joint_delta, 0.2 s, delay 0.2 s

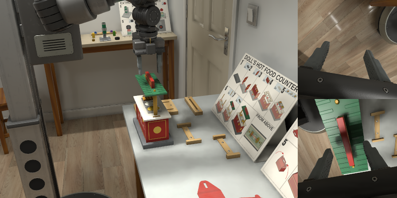R joints 106 17 -108 134 -70 3 117, 373 -130 275, 0 0 -100, 100 -4 0, 60. L joints 95 55 -115 103 -69 -2 -98, 476 411 181, 0 0 -100, -83 -56 0, 68. Torso joints 838. Base. Camera 92 -1252 691, 21 88 -42, 97 -25 -4

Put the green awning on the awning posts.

R556628478523496544394500 L500501500501500500500500 B500500500
